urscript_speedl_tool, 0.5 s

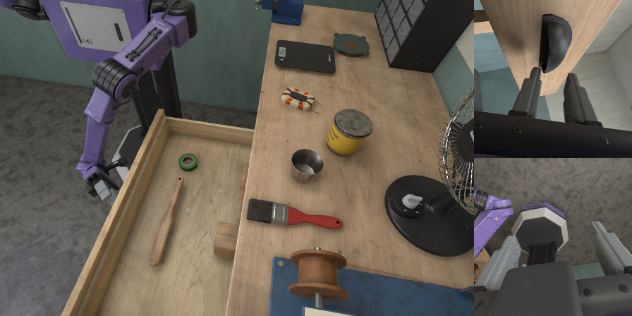R -660 448 515, 0 100 0, -99 0 16, 94. L -327 721 365, 60 -29 -75, -37 -93 6, 31. Camera 1476, 4 81 59, 100 -5 0

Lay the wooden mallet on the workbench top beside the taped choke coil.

speedl(in_tool([0.002, -0.003, 0.000, 0.00, 0.00, 0.00]), a=5) # right
rq_move(0) # right
speedl(in_tool([-0.022, 0.132, 0.048, 0.49, -0.23, 0.35]), a=5) # left
rq_move(136) # left
